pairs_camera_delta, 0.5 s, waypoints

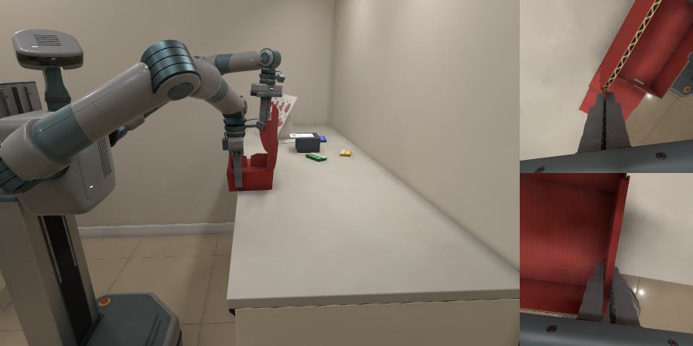R -73 34 1042, 4 94 33, 6 33 -94, 9. L 15 -193 1232, -9 94 34, -75 16 -64, 2. Base. Camera 1274, -2 -94 -34

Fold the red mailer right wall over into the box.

R: position x=-1 y=+9 z=+4 rotation rx=+0.5 ry=-0.5 rz=+0.1 grip=-4 | L: position x=+25 y=+1 z=+11 rotation rx=-4.1 ry=+38.0 rz=+14.0 grip=-2 | base forward=+0 left=+0 turn_left=+0.0
